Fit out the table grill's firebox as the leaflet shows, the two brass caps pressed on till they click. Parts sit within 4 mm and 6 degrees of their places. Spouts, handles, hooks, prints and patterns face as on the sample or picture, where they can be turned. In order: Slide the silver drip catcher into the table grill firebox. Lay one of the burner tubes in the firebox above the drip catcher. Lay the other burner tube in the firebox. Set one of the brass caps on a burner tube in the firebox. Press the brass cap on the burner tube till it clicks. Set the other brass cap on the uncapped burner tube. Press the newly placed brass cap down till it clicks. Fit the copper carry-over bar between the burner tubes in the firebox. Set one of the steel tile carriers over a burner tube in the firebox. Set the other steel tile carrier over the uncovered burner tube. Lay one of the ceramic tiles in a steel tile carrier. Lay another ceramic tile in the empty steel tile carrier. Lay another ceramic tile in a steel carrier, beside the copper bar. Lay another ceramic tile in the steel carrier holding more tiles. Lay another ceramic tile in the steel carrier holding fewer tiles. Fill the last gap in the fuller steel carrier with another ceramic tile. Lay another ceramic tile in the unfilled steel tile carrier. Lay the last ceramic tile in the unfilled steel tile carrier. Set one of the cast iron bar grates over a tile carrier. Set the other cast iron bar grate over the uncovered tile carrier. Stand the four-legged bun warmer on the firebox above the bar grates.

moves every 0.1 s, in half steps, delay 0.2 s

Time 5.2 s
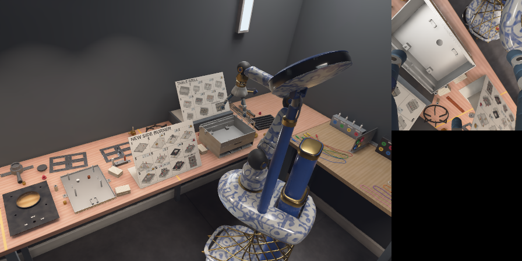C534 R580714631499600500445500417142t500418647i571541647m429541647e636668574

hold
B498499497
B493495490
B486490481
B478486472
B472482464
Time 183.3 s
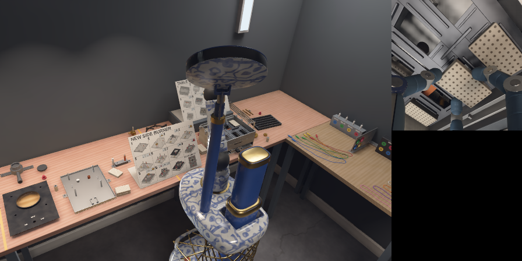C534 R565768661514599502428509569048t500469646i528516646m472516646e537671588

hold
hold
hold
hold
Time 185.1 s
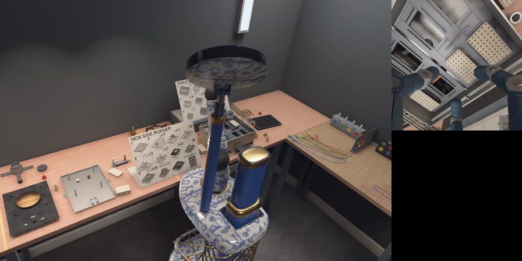C534 R564753661510599502428507569056t500464646i531518646m468518646e539669585

R497390501
R498390499
R496390499
R487394494498502499500
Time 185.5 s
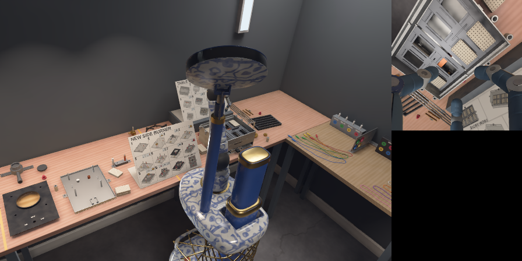C534 R563729661510599502428506569057t500463646i532518646m469518646e541666580

R472408484498504499500
R444444466499506502500
R420478450499508502500
R409498439499510502500
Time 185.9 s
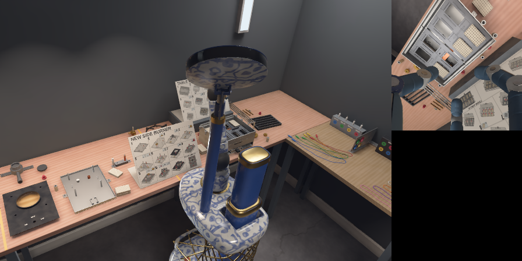C534 R559708659511599501429507570057t500463646i532518646m469518646e541666580

R407506439499510502500
R409508439499510502500
R409508439499510504500
R408508441499510504500
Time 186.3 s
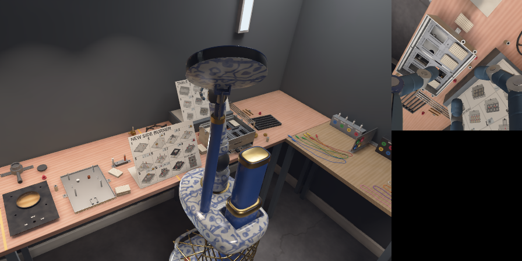C534 R541708648510600501433506574057t500463646i532518646m469518646e541662567

R408508441499510504500
R408508441499508502500
R409508439499508502500
R408508441499510504500
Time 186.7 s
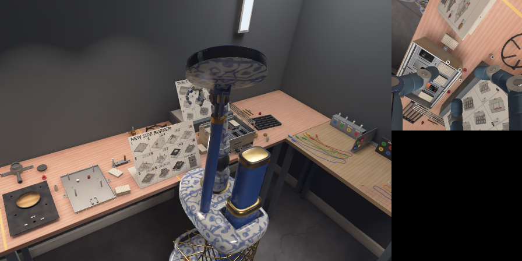C534 R519710633508600500440505580057t500463646i532518646m469518646e542660558

R408508441499510504500
R408508441499510504500
R410508442499510504500
R410508442501510504500
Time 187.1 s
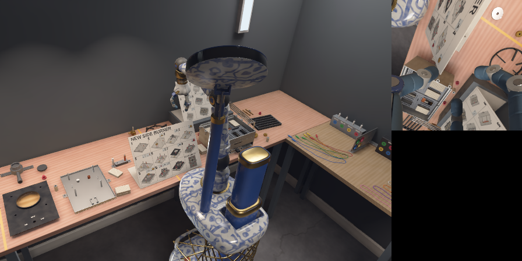C534 R498712620507600499446504584057t500463646i532518646m469518646e542659555

R409508439501510504500
R409508439499510504500
R408508441499510502500
R408508441501510503500
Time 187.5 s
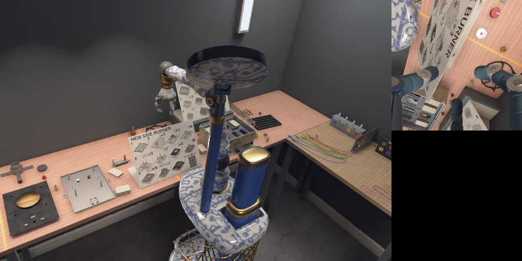C534 R478713607505600499452503588057t500463646i532518646m469518646e538660554

R408508441501508504500e451512496
R410508442501508504500
R408508441501510504500
R409508439499510504500
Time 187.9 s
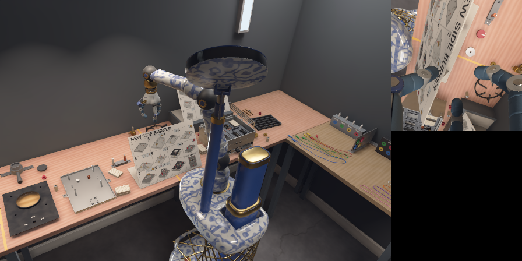C534 R458715594504600499459502591057t500463646i532518646m469518646e528662555

R409508439499510504500
R408508441501510504500
R408510441501510503500
R411522445501508503500
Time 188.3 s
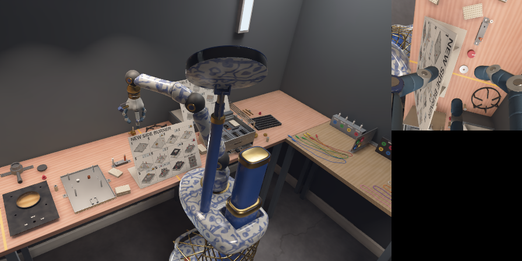C534 R438717581502600499466501594057t500463646i532518646m469518646e514667554

R415538450501508504500
R432562464499506504500
R448586478499504502500
R467600493
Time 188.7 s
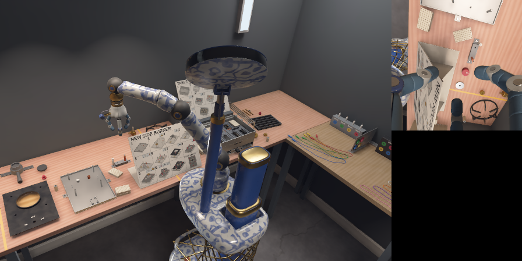C534 R419723569501600500472500596057t500463646i532518646m469518646e498677552

R478606501
R484608505
R484608505
R484602503
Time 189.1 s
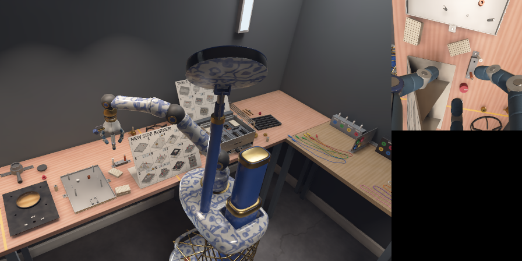C534 R412742567501600500473500596057t500463646i532518646m469518646e492682551

R487592502
R489570501
R493548502
R497524501
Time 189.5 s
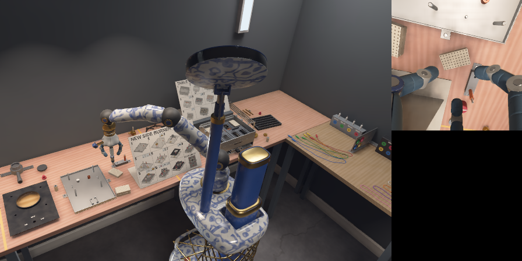C534 R409767568501600500473500596057t500463646i532518646m469518646e487687551

hold
hold
R500498500
R500502500t500497500i503502500m497502500
R499516502t500496500m496502500
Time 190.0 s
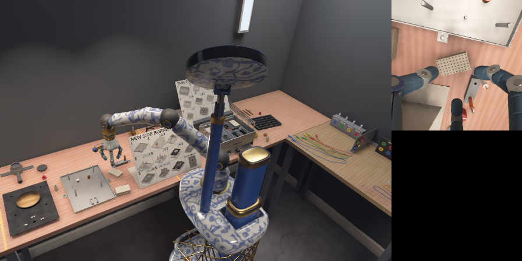C534 R408772568500600500473500596057t500463646i532518646m469518646e485689552

R499534502i503502500
R497554501
R497566501499500502500
R499566502
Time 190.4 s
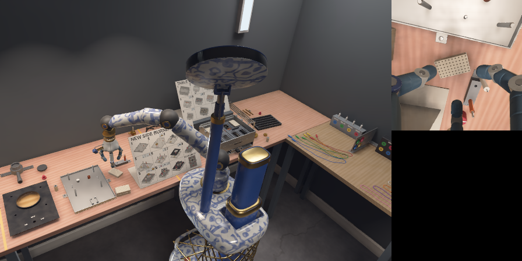C534 R408775568500600500473500596064t500460646i534519646m466520646e484691552

R499558502
R499544502
R500532500
R500516500
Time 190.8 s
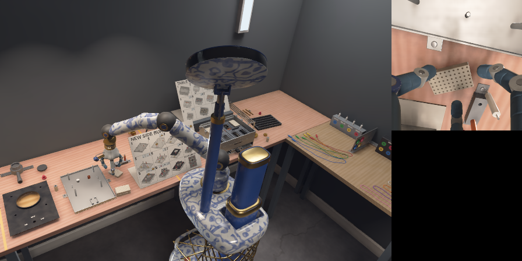C534 R407789568500600500473500596065t500460646i535520646m465520646e481695552

hold
hold
hold
hold
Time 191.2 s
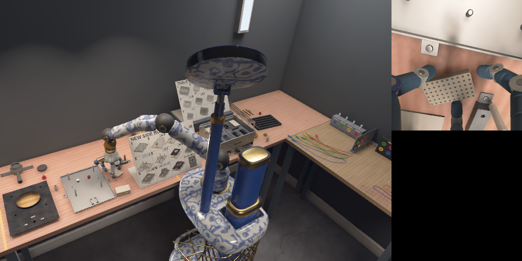C534 R407794568500600500473500596065t500460646i535520646m465520646e480697553

Rt500502500i498499500m502499500
Rt500507500i493496500m507496500
Rt500505500i496498500m504498500
Ri495497499m505497499
Rt500507499i491495498m509495498
Rt500509498i488494497m512493497
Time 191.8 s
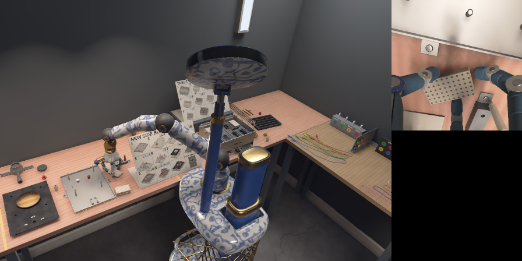C534 R407793569500600500473500596055t500465646i531517646m469518646e480697553

Rm510494497
Rt500508498i492495498m510493497
R502496501
R502478501t500508498m510492497
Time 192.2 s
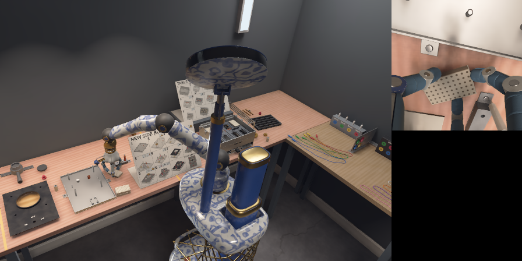C534 R407794569500600500473500596048t500467646i526515645m473517646e480697553

R500454500i492496497m509492497
R500426500
R503406503
R509398518
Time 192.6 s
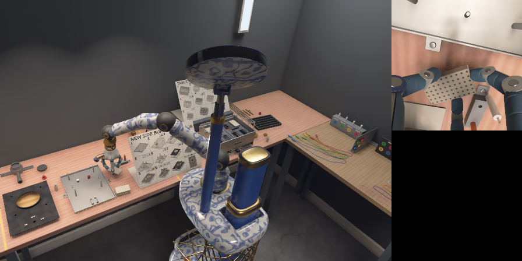C534 R407787569499600500473500596047t500467646i526514646m473516646e481695552

R516402535
R527422558499500502500
R534444579
R543468593499498502500
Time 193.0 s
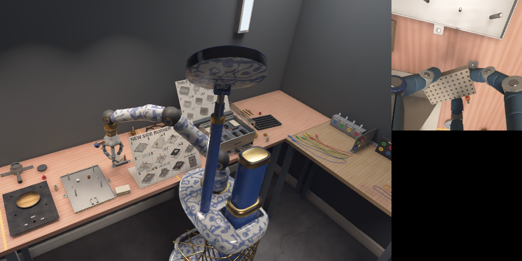C534 R410766574499600500473500596047t500467646i526514645m473516646e487688554

R545484598499498502500
R545486598499500504500e523488533
R544488600
R544488600499500502500t500509498i492497498m509491497
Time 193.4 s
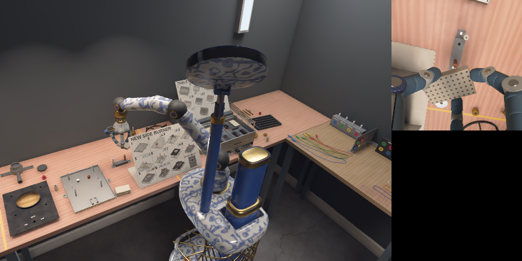C534 R419759594496600499472500596047t500467646i526514645m473516646e494682561

R546488600499500504500
R546488600
R544488600499498502500
R545490598499498504500
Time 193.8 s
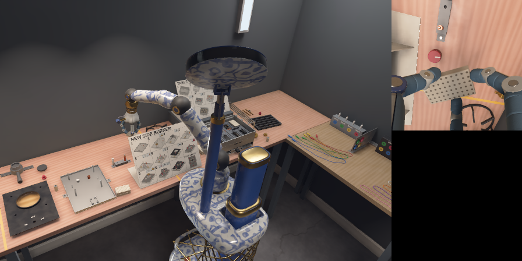C534 R429757616493600498472500596047t500467646i525515646m472516647e498681570

R550490597499500504500
R556490595499502504500
R563490589499504504500
R574490580499506504500
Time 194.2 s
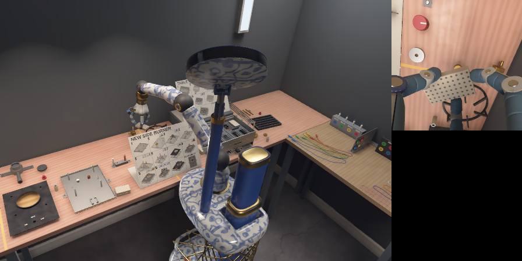C534 R439755637491600497472501596047t500467646i525515646m472516647e502684581

R584492569497506501500
R591494554497508501500
R600496540497510503500i494495498m510491496
R606496523497512503500
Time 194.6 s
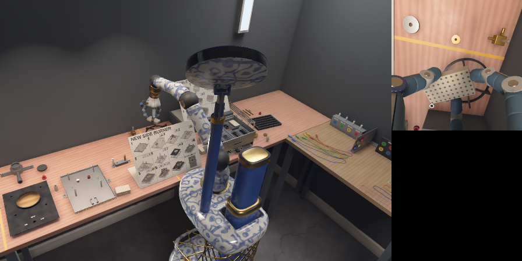C534 R456753653489599495476502597047t500467646i525515646m472516647e508684589

R609496509497514503500
R607498496496514501500
R608500486496514501500
R608504480496516501500
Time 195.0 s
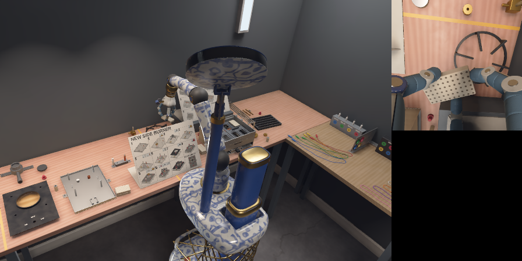C534 R479753658485599494485504599047t500467646i525514646m472516647e520677589

R608502475496516501500
R604502472494516500500
R604502472494516500500
R606504473495516503500
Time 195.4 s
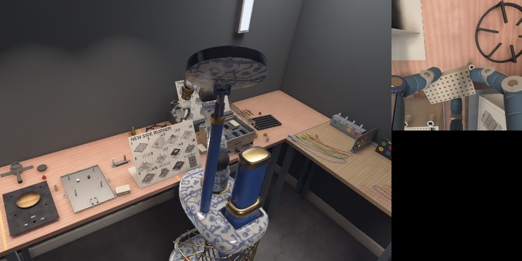C534 R502753653483598493497506600047t500467646i525514646m472516646e531669582

R606504473495514503500
R606502473496514501500
R606502475496516501500
R606502475495516503500
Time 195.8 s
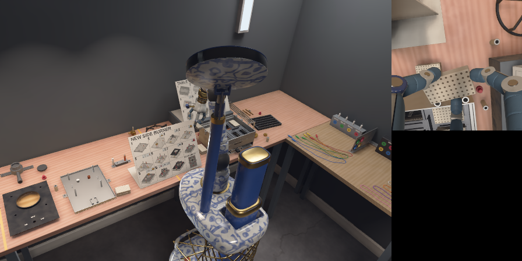C534 R525754647479598492508510599047t500467646i525514646m472516646e540665576

R606504475495516503500
R601504475496514501500
R592502476496512501500
R572500482496510501500
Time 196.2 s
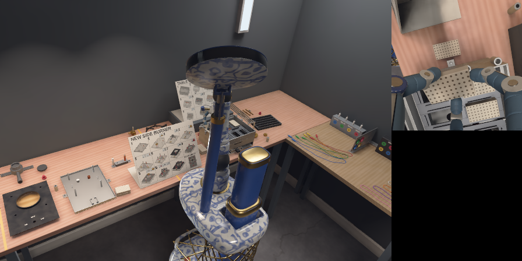C534 R548755641476597492520513597047t500467646i525514646m472516646e547663572

R548502489497508501500
R523502495
R507500498
R500498500499500497500i494497498
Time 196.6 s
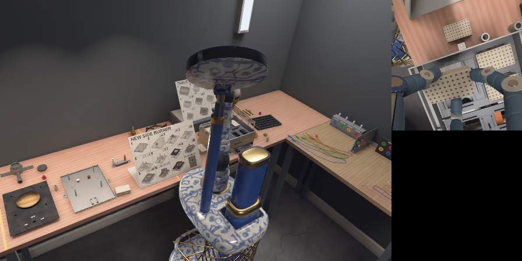C534 R562756638474596492526515595047t500467646i525514646m472516646e551663573

hold
hold
R498518499500498500500
R497538497
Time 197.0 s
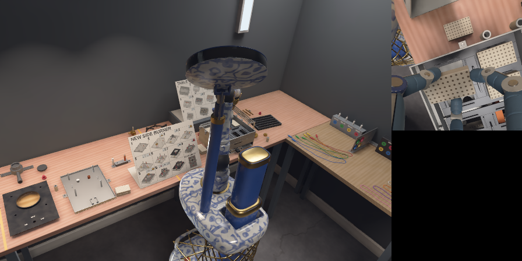C534 R562756637475596491526515595047t500467646i525514646m472516646e551663573

R497548497500498500500
R497548497501498498500
R496542499
R496532499
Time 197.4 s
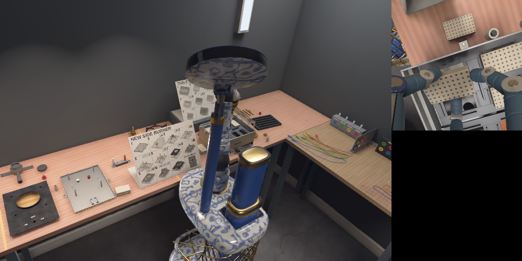C534 R562764637475597491525515596047t500467646i525514646m472516646e551664575

R501518498503500497500
R503506497504500493500i495496498
R503500499504500495500
R500498500
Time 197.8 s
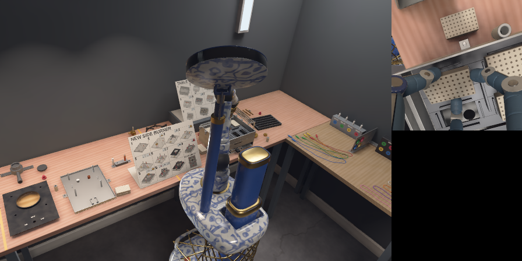C534 R562770637477597492525513596047t500467646i525514646m472516646e550665578

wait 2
Rt500507498i496498499m508493497
Rt500502499i499499499m503498499
Rt500499500i501500500m499500500
Rt500499500i501501500m499500500
